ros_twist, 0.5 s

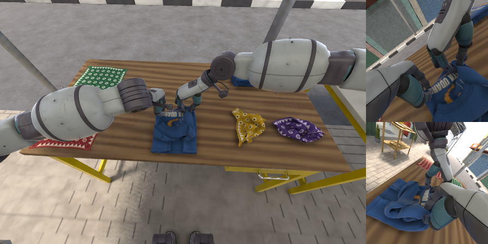R 615 -24 890, -1 0 -100, 10 100 0, 2, tips 23 50 151, 30 73 154, 5 72 153. L 603 105 884, 0 0 -100, -100 10 0, 0, tips 23 -50 151, 30 -72 155, 5 -70 154. Base. Head 0 56. Camera 198 0 1406, 56 0 -83, 0 -100 0

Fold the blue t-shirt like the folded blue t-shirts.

right_twist: {linear: {x: -0.035, y: 0.001, z: 0.118}, angular: {x: 0.00, y: 0.00, z: 0.00}}
right_gripper: {position: 0.000}
right_thumb: {thumb_x: 0.000, thumb_y: 0.000, thumb_z: 0.000}
right_index: {index_x: 0.000, index_y: 0.000, index_z: 0.000}
right_middle: {middle_x: 0.000, middle_y: 0.000, middle_z: 0.000}
left_twist: {linear: {x: -0.021, y: 0.002, z: 0.109}, angular: {x: 0.00, y: 0.00, z: 0.00}}
left_gripper: {position: 0.000}
left_thumb: {thumb_x: 0.000, thumb_y: -0.003, thumb_z: -0.001}
left_index: {index_x: 0.000, index_y: 0.000, index_z: 0.000}
left_middle: {middle_x: 0.001, middle_y: 0.002, middle_z: 0.000}
cmd_vel: {linear: {x: 0.000, y: 0.000}, angular: {z: 0.000}}
head: {pan: 0.00, tilt: 0.00}
